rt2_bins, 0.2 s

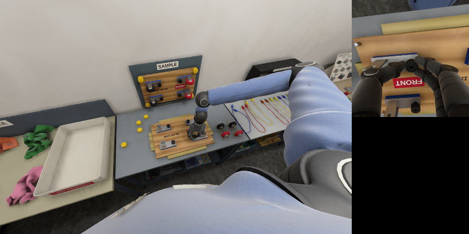R 518 -257 59, 1 0 -100, 10 99 0, 16, tips 0 -20 176, 15 18 178, -15 18 178. Camera 130 -24 856, 60 -13 -79, -22 -98 0

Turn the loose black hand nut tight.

0 128 129 127 128 128 77 253 128 128 128 128 128 128 128 128 128
